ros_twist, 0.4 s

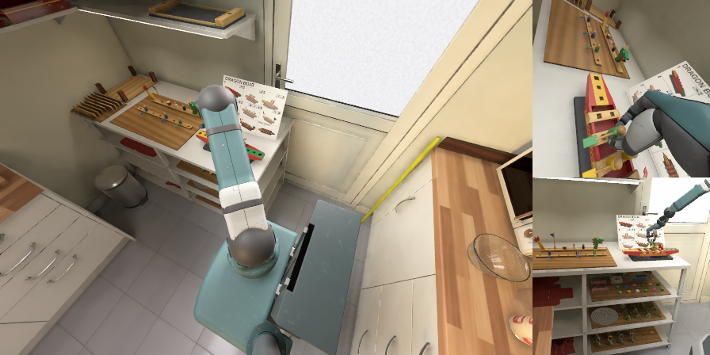R 526 -491 957, -4 7 -100, 65 -76 -8, 7, tips 15 31 124, 16 60 126, 7 44 63. Base. Head -65 55. Camera -30 108 1670, 24 -52 -82, -91 -42 0

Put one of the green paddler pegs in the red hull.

twist: {linear: {x: 0.010, y: -0.011, z: -0.051}, angular: {x: 0.03, y: 0.01, z: -0.02}}
gripper: {position: 0.000}
thumb: {thumb_x: 0.000, thumb_y: 0.000, thumb_z: 0.000}
index: {index_x: 0.000, index_y: 0.000, index_z: 0.000}
middle: {middle_x: 0.000, middle_y: 0.000, middle_z: 0.000}
cmd_vel: {linear: {x: 0.001, y: 0.000}, angular: {z: 0.000}}
head: {pan: 0.00, tilt: 0.00}
